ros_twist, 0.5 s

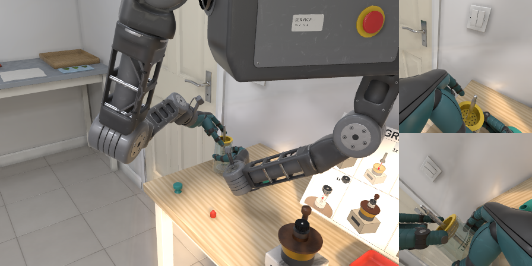R 447 7 69, 89 39 -24, 40 -92 1, 59, tips 15 10 124, 21 83 125, 4 84 125, -12 85 122. L 455 14 129, -26 -64 -72, -93 36 1, 55, tips 15 1 125, 15 -95 126, 6 -43 74, -10 -40 66. Base. Camera -594 312 635, 89 -19 -41, -20 -98 1

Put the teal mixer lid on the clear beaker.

right_twist: {linear: {x: 0.000, y: 0.000, z: 0.000}, angular: {x: 0.00, y: 0.00, z: 0.00}}
right_gripper: {position: 0.044}
right_thumb: {thumb_x: 0.000, thumb_y: 0.000, thumb_z: 0.000}
right_index: {index_x: 0.000, index_y: 0.000, index_z: 0.000}
right_middle: {middle_x: 0.000, middle_y: 0.000, middle_z: 0.000}
right_ring: {ring_x: 0.000, ring_y: 0.000, ring_z: 0.000}
left_twist: {linear: {x: 0.009, y: 0.032, z: 0.079}, angular: {x: 0.06, y: -0.04, z: -0.02}}
left_gripper: {position: 0.060}
left_thumb: {thumb_x: 0.000, thumb_y: 0.000, thumb_z: 0.000}
left_index: {index_x: 0.000, index_y: 0.000, index_z: 0.000}
left_middle: {middle_x: 0.000, middle_y: 0.000, middle_z: 0.000}
left_ring: {ring_x: 0.000, ring_y: 0.000, ring_z: 0.000}
cmd_vel: {linear: {x: 0.000, y: 0.000}, angular: {z: 0.000}}
